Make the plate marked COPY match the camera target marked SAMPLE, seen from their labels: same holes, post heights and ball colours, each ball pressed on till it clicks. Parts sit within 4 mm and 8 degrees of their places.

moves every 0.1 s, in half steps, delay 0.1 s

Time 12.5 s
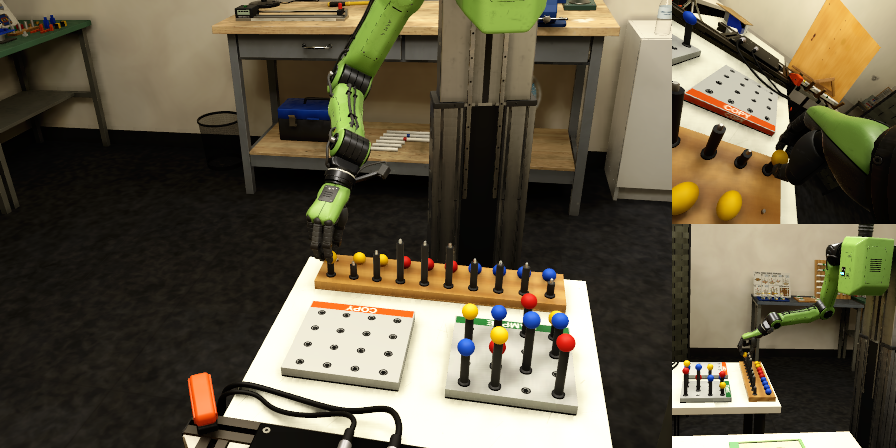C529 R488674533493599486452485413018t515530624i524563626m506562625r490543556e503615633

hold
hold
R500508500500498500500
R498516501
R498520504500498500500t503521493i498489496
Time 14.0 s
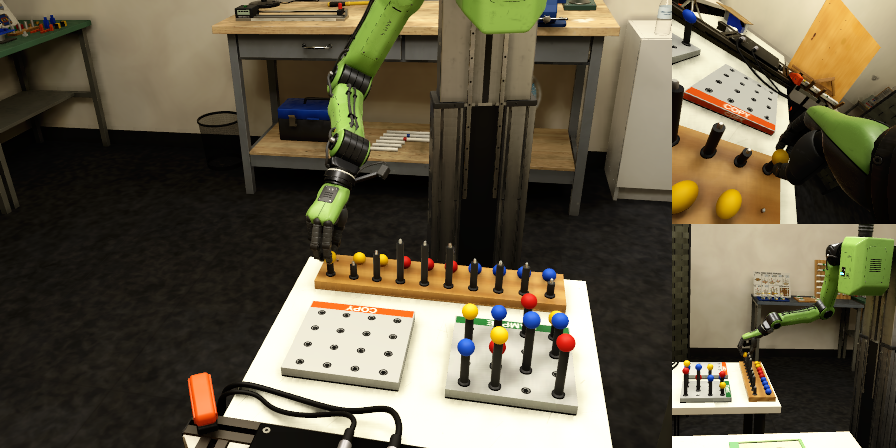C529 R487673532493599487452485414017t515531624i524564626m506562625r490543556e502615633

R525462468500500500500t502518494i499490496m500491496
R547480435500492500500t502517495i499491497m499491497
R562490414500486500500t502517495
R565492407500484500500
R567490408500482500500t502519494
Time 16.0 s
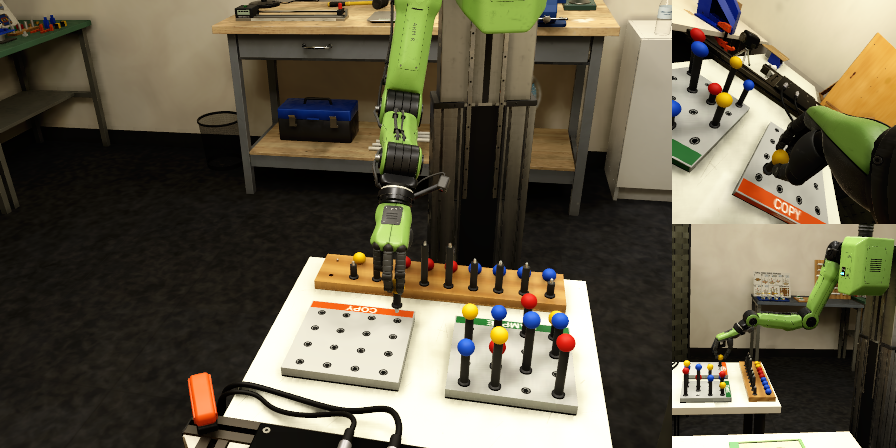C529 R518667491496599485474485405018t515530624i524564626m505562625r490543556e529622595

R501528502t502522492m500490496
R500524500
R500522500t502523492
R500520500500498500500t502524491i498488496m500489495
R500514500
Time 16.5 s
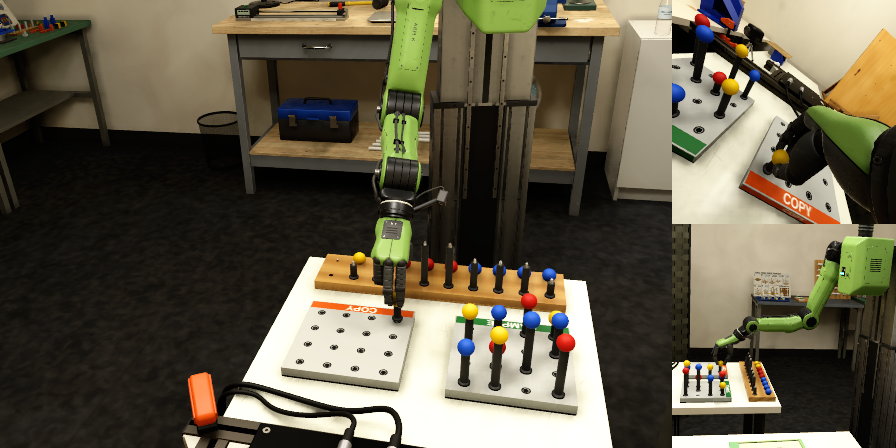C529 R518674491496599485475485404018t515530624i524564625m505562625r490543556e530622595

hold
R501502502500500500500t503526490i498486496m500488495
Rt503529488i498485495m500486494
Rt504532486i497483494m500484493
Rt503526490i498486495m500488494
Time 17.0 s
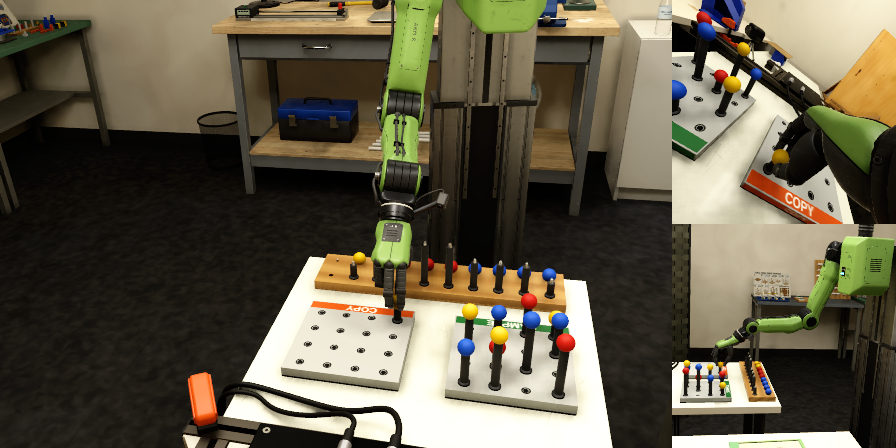C529 R518675491496599485476484404017t515531624i524564625m506562625r490543556e530622595

Rt501509498i499495499m500496499
Rt500499500i500501500m500501500
Rt500498500i500502500m500502500
Rt500497500i500503500m500503500
Rt500496500i500504500m500504500
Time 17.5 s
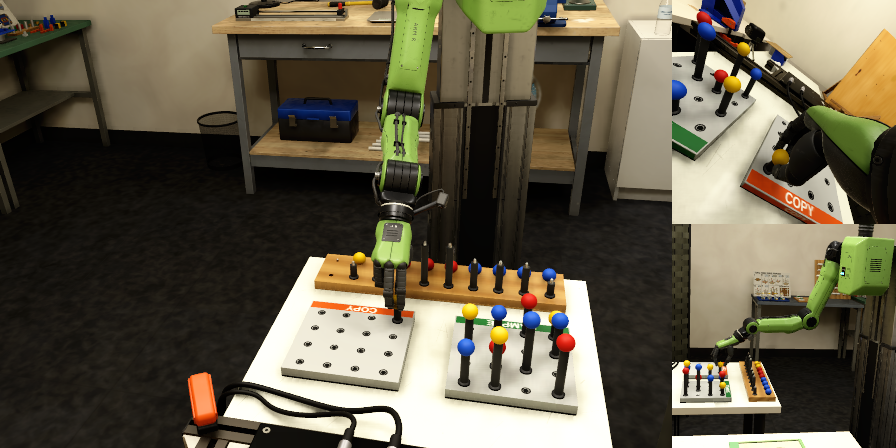C529 R518675491496599485476484404021t515529624i524566626m506564625r490543556e530622595

Rt500494500i499505500m500506500r500498504
Rt500496500i499503500r500497506
Rr500497507
Rr500499506
R499498498m501500500r500500504
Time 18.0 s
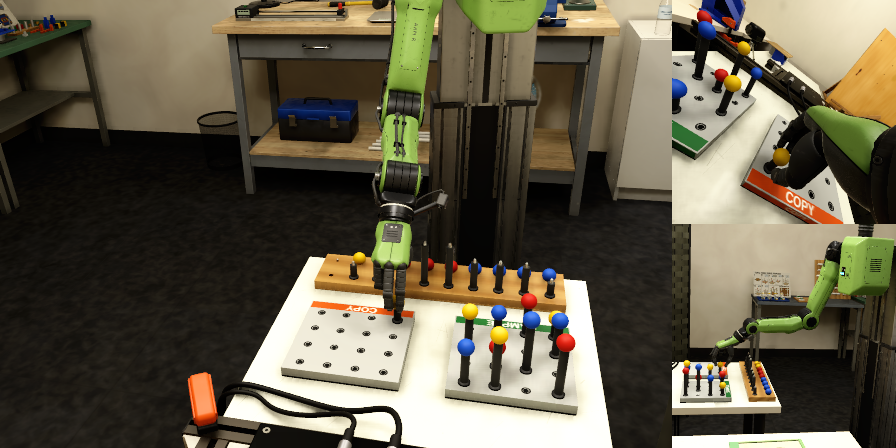C529 R518675491496599485476485404032t515523624i524571626m506571625r490540562e530622595

R499484498r500501503
R500466500500502500500
R501446506
R503432517500502500500
R506432536500502500500
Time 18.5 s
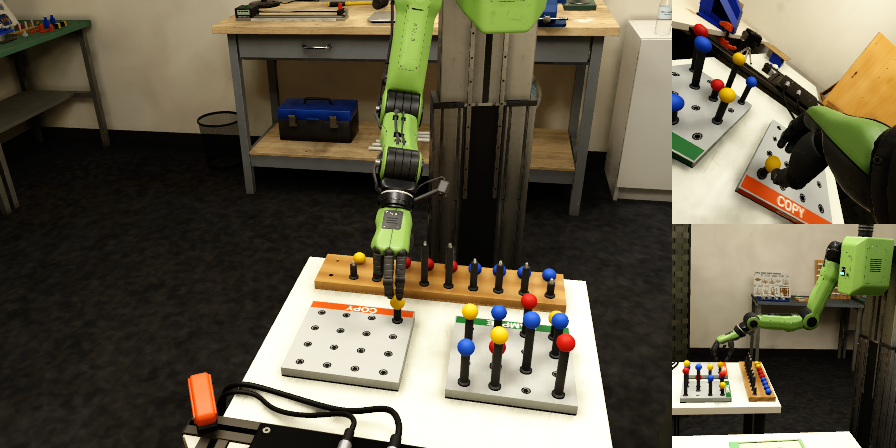C529 R518667492496599485475484405032t515523624i523571626m507571625r490540566e530622596

R510442557500502500500
R514462579
R517480595
R520494603502498499500
R521498605502496499500
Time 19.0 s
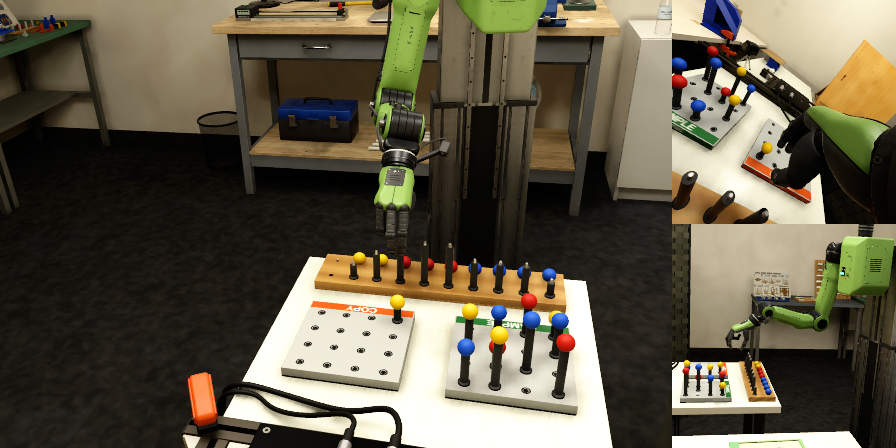C529 R521655511496599484474484405032t515523624i523571626m507571625r490540566e527625611

R520500603500496500500
R518500597500494500500
R516500578
R513500555502496499500
R508500528
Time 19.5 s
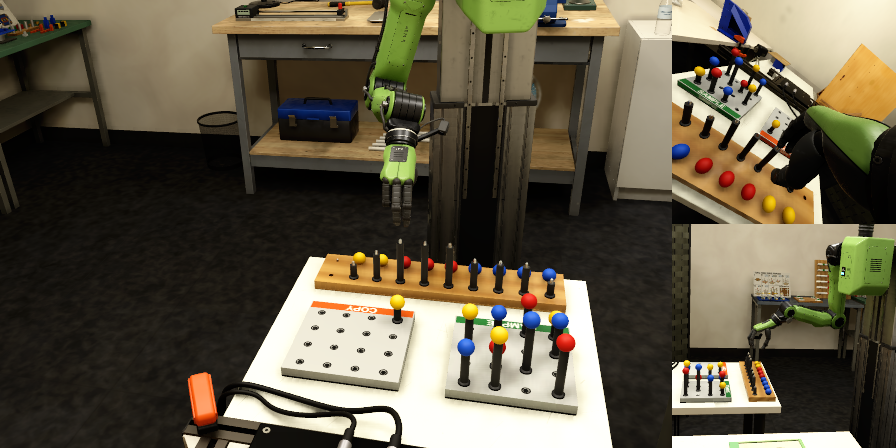C529 R525655535497599484478484404032t515523624i523571626m507571625r490540566e524624637

hold
hold
hold
hold
R501520502500498500500
R503544501500496500500
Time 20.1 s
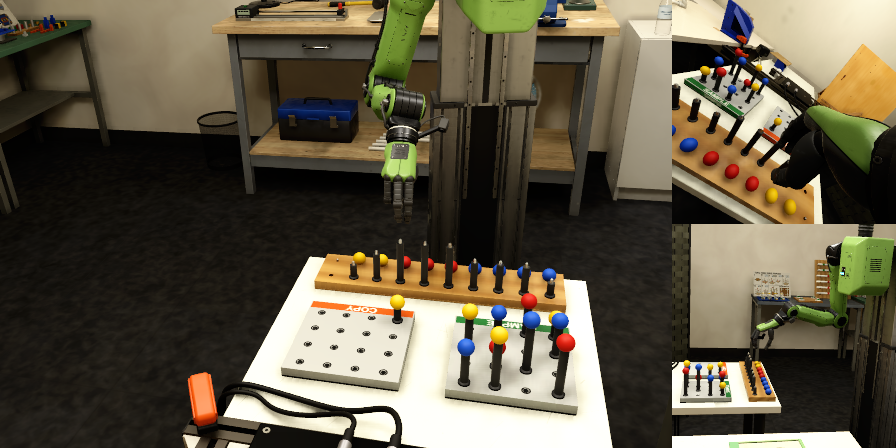C529 R526655537497599485478484404032t515523624i523571626m507571625r490540566e524623641

R503568501500496500500
R502580499500496500500
R500584500500496500500
R500578500500496500500
R500560500
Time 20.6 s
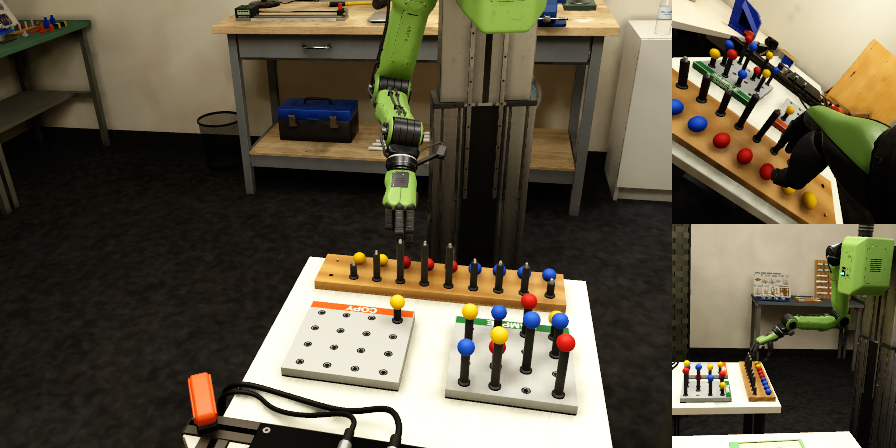C529 R526672537497599485482485403032t515523624i523571626m507571625r490540566e528623642

R500540500
R500522500
hold
hold
hold
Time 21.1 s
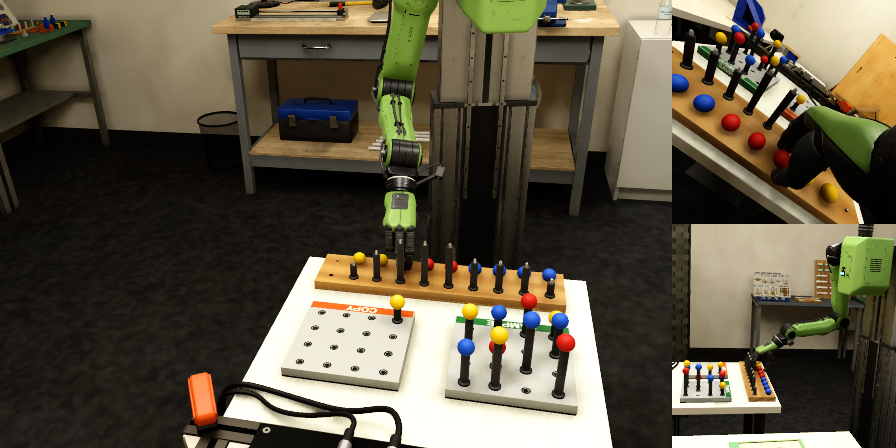C529 R526682537498599485483485403032t515523624i523571626m507571625r490540566e530624640

Rt500508500i500494500m500492500
Rt500510500m500490500
Rt500504500i500494500m500495500
Rt500499500i500496500
Rt501513496i499493498m499493497r500500499
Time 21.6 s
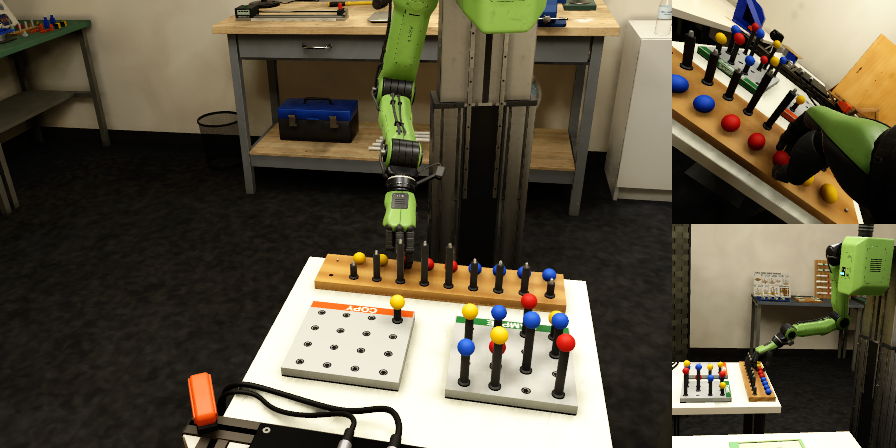C529 R526682537498599485483485403022t515528625i524565626m507565626r490540566e530624640

Rt503527490i498488495m499487494r500500497
Rt503529489i498487495m499486494
Rt502525491r500500497
R500492500r500500497
R500480500
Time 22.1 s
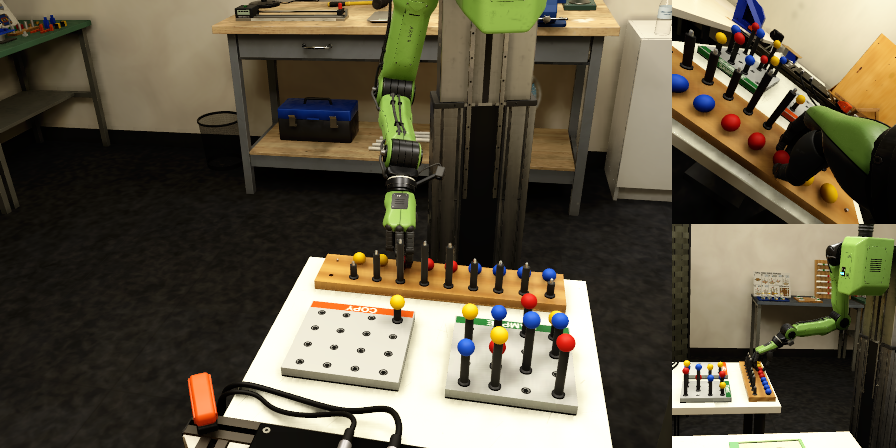C529 R526682537498599485483485403018t515530624i523563625m506564625r490541563e530624640

R492468503500502500500r500500497
R480460506500504500500
R458460512500508500500i499488496r500501497
R435466517500514500500
R423472508500518500500
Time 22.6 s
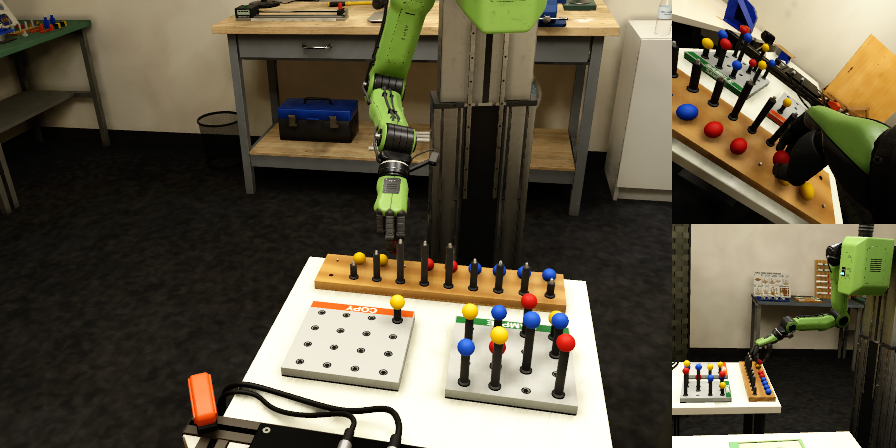C529 R520673539497599485478484404018t515530624i524563625m506563625r490541558e524622643

R424474488500520500500r500501498
R432476467500520500500
R441480452501520502500
R454492453501514502500
R470506467500508500500t502527490i497488496r500501500
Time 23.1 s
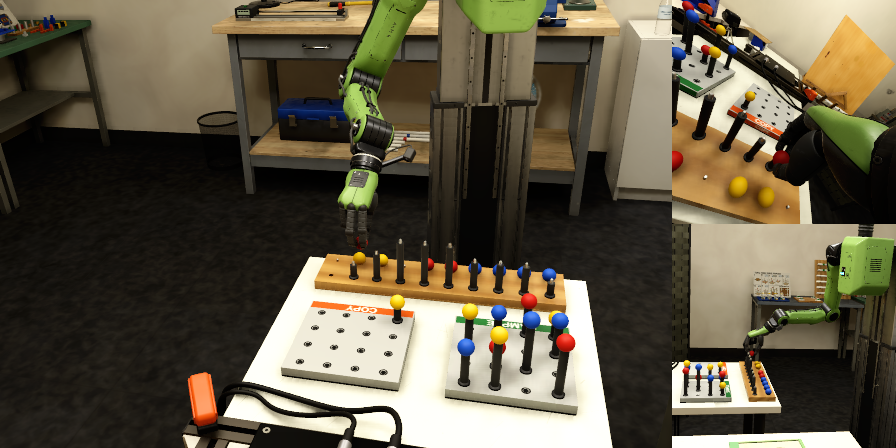C529 R503667533494599486462485409017t515530624i524562625m506563625r490542556e509618638

R482512483t501525491i497489497
R493508493
Rt501524491i498488496
hold
Rt501523492
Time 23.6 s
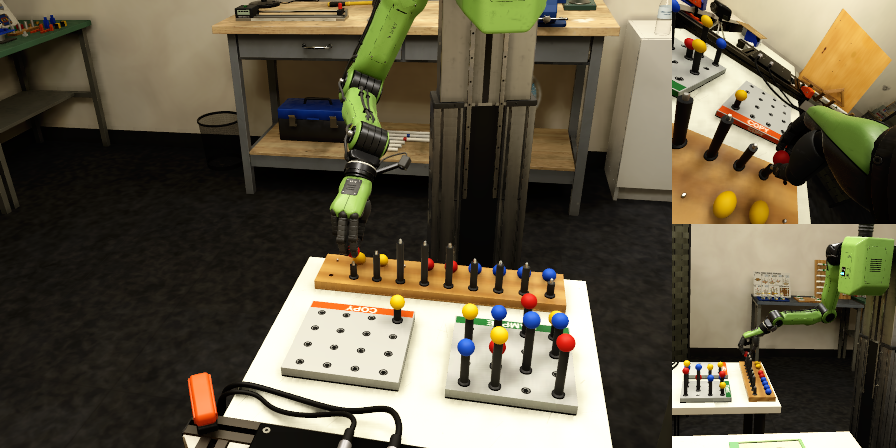C529 R500669529494599486460484410018t515531624i523563625m506564625r490543556e509619632

R500504500i499489496m500488495
R500512500500498500500
R502520499
R503524501500496500500
R501522502
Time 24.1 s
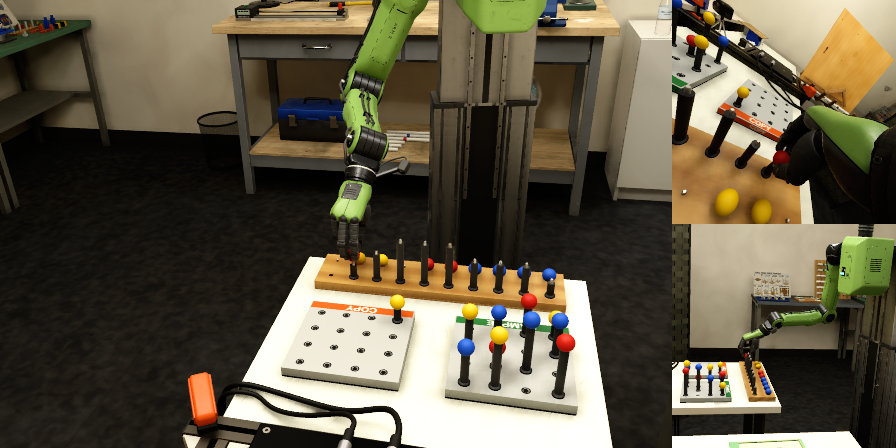C529 R500672529494599486461484409018t515530624i524562625m507564625r490543556e510619632

R499520503500498500500
R497520502
R495524503t502526490i498488496m499486494
R495526503t503531487i497486495m499484493
Rt503534485i497484494m499482492
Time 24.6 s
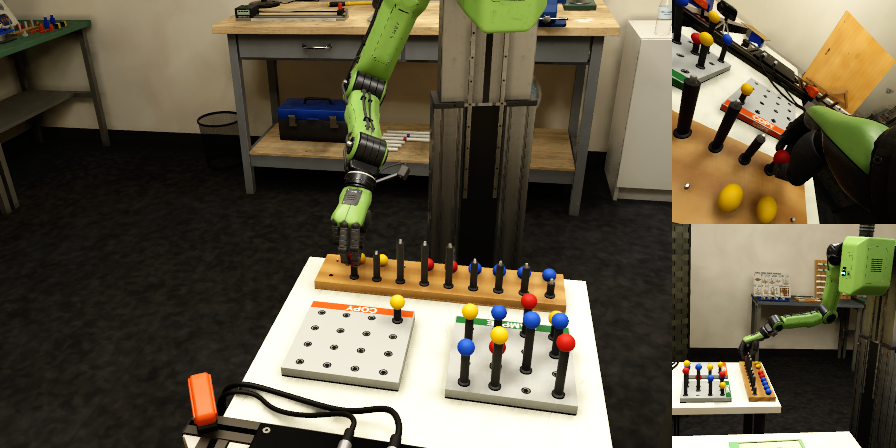C529 R500675529494599484462483409017t515531624i524562625m506564625r490543556e511620632

Rt505534484i497483493
hold
hold
R497504502
R497486499504504500500
R499466498502506499500
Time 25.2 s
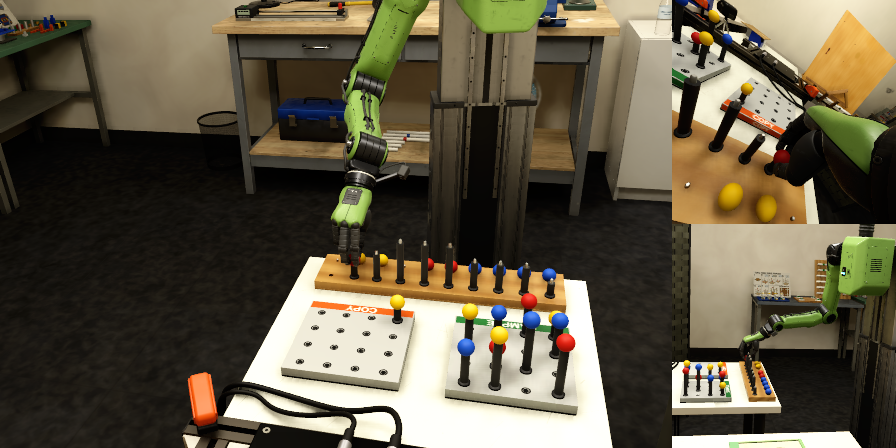C529 R500675530494599485462484409017t515531623i524563625m507564625r490543556e511620632

R500452493500506500500t503531487i497485495m499484493
R495462465500506500500t502524491i498489496m499488495r500500499
R487480430500506500500t502523492i498489497
R483492405500506500500t502522492
R481494398500506500500t502524491i498488496
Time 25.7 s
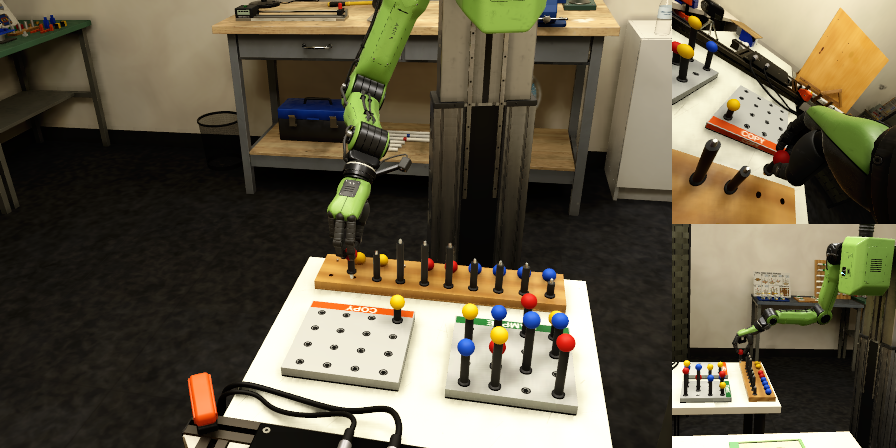C529 R498667520493599486457484411018t515531624i524563625m506564625r490543555e510620625

R481490398t502527489i498487495m500486494
R481490401t503531487i498485494m500484493
R479490400t503534485i497483493m499483492
R479490400
R482490403i497484494
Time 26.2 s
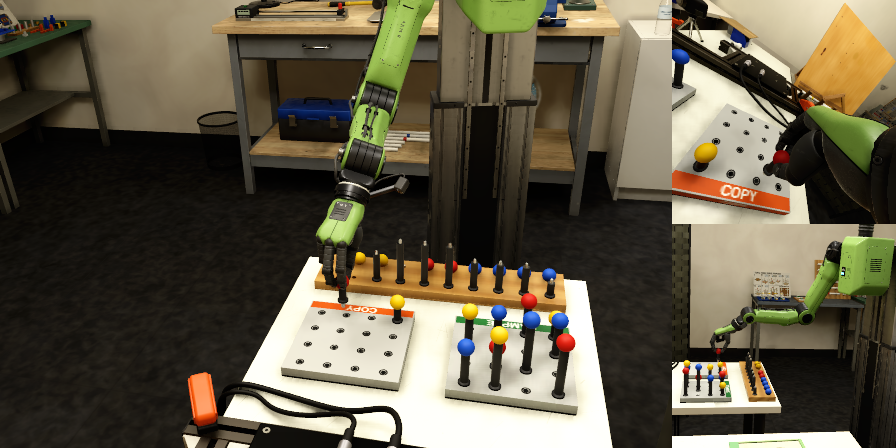C529 R493665493493599486455485412017t515531624i524562625m506564625r490543555e516619597

R481490410500498500500
R484492430
R490494450498498501500t503532486m500484493
R493496474
Rt502528489i498487495m501486494
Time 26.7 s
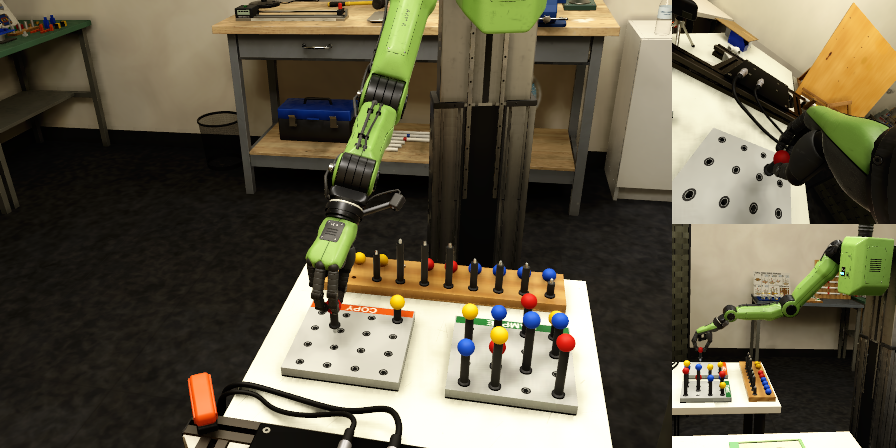C529 R490663474493599486456485411017t515531624i524562625m505564625r490543555e519608574

Rt501521493i498490497m501489496
hold
Rt501521493
Rt501520493i498490497m500489496
R498502501
R498514501
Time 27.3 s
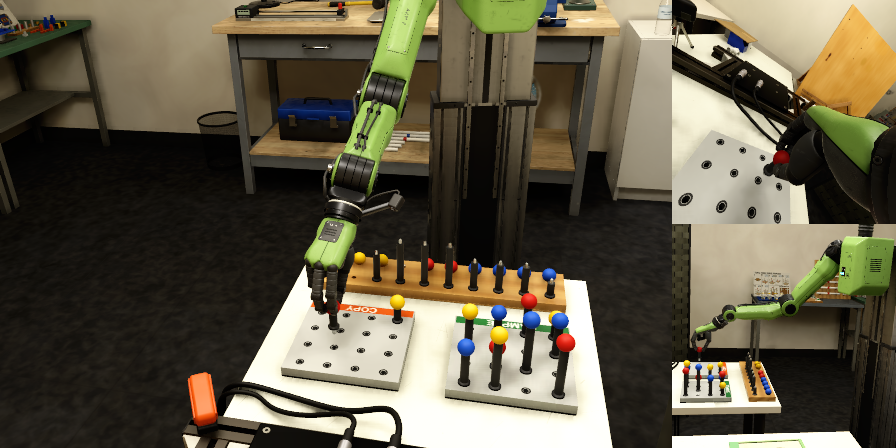C529 R489663473493599486456484412018t514531624i524563625m506564625r490543555e519608573

R496526500t502522492m499488495
R497530499500498500500
R500530500
R501528502500498500500
R501524502t502523492i498488496
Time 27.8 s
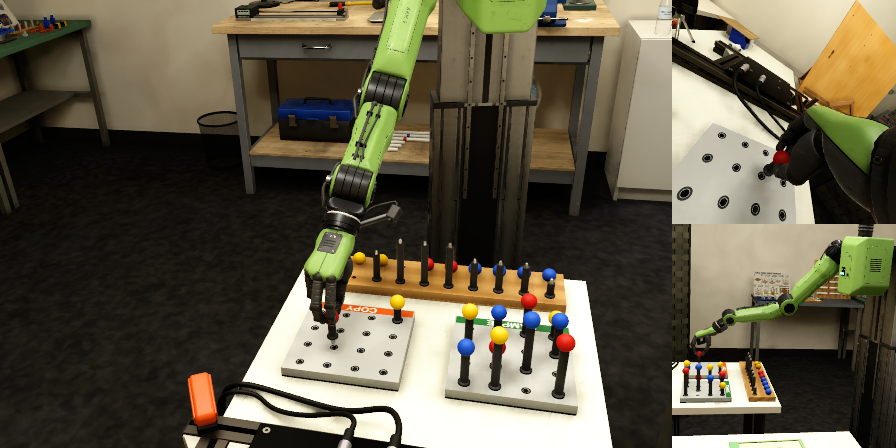C529 R489669473493599486457484411018t515531624i524563625m506564625r490543555e519606571

R503522501500498500500
R503522501
R503514501
hold
Rt502526490i498487495m500486494r500500501
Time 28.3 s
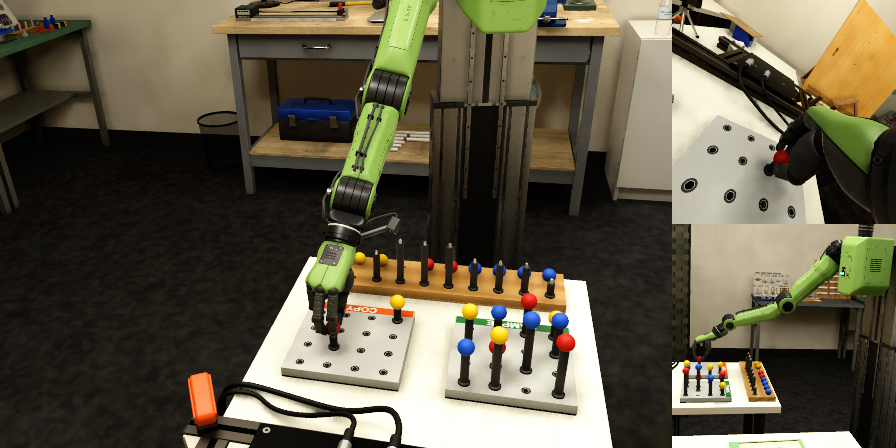C529 R489674473494599486458484411018t515531624i523563625m506564625r490543555e520605569

Rt502529488i498485495m500484493
Rt502524491i498488496m500488495
Rt500508498i499496499m500496499r500500499
Rt500499500i500501500m499501500r500500499
Rt500498500i500503500m500502500
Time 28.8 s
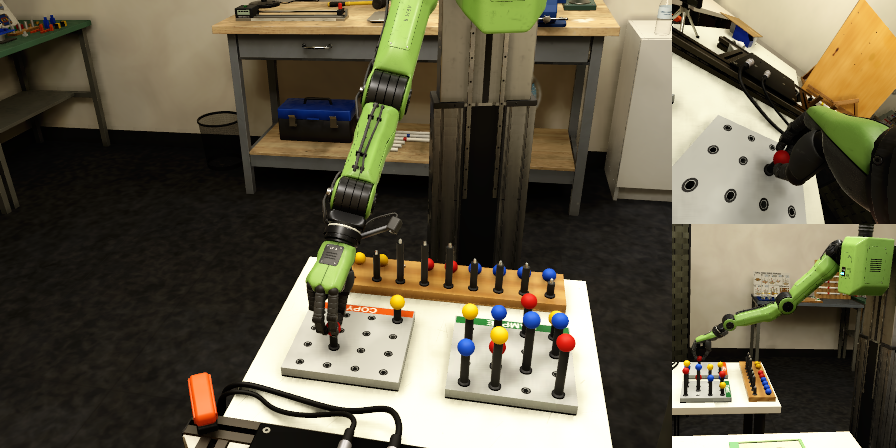C529 R489674474494599486458484411018t515531624i524563625m506564625r490543556e520605569

Rt500497500i500503500m500503500
Rt500496500i500504500m500504500
Rt500494500i500505500m500505500r500498505
Rm500503500r500497508
Ri500502500r500498508
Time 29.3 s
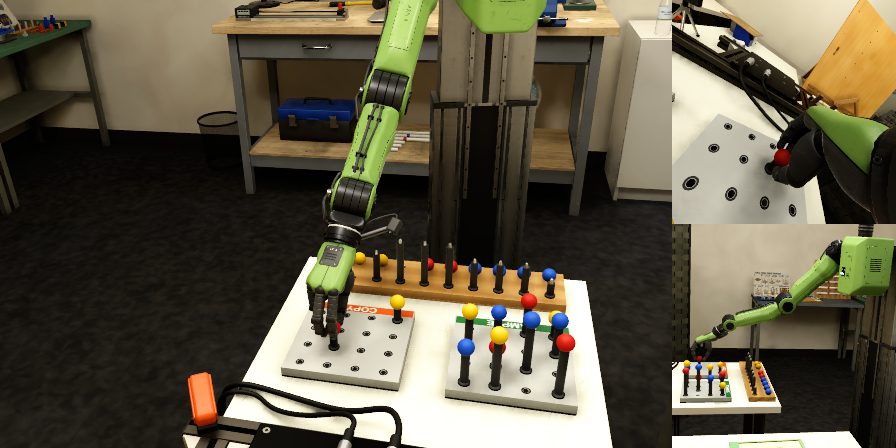C529 R489675474494599486458485411028t514526624i524568625m506570626r490543556e520605569

R500498500t501499500r500499506
R500496500
R500484500r500500502
R501468502
R508456509500502500500r500500501
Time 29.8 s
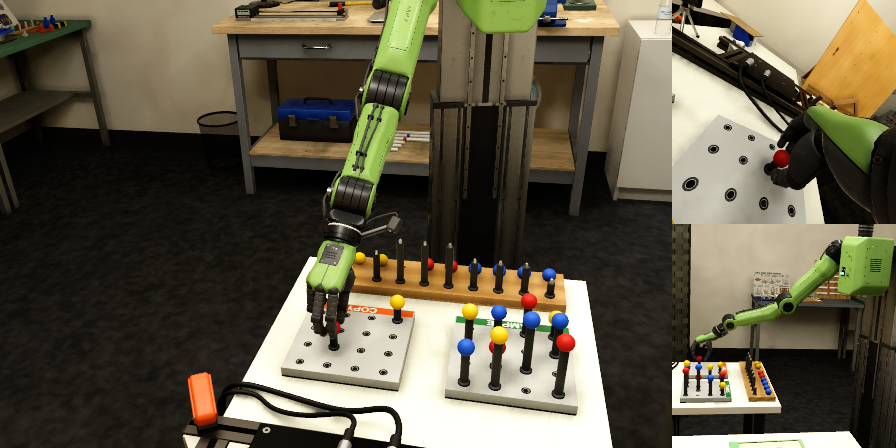C529 R489674474493599486458484411033t515523624i524571625m506571626r490540565e520605570

R521450522
R543454542500496500500
R563464559500492500500
R574476569500490500500
R576482573500488500500
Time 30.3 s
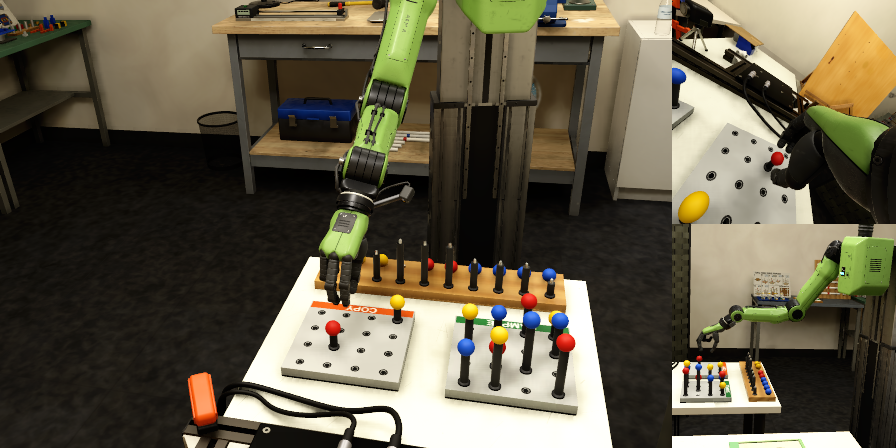C529 R497662482493599486460484410033t515523624i524570625m506571626r490540566e520615584

R579486573502486499500
R579486573502484499500
R581488572500484500500
R581488572500482500500
R581486572500482500500
